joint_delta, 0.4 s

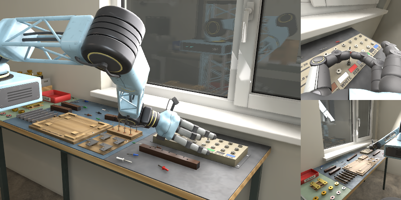R joints 92 82 51 126 -4 -74 29, 571 -499 65, 63 -69 -36, -72 -69 5, 0, tips 0 -14 157, 30 95 175, 0 9 160, -30 95 176. Torso joints 513. Camera -450 -945 509, 80 53 -27, 55 -83 2

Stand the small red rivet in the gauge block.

R499504496500496497501501t500504498m500493496
